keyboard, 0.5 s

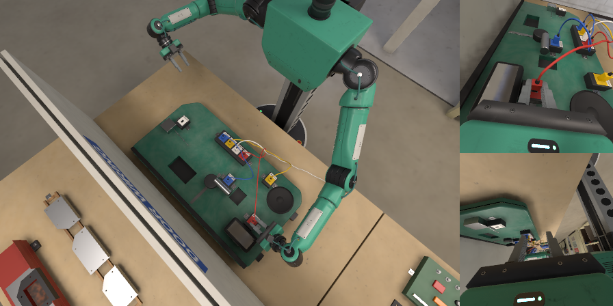R -245 938 811, 54 67 -51, 70 -2 71, 42. L 109 1027 33, -59 56 58, 70 -1 72, 21. Base. Camera 1145, 0 94 33, 100 0 0

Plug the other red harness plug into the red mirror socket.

L> a1 f12 x21
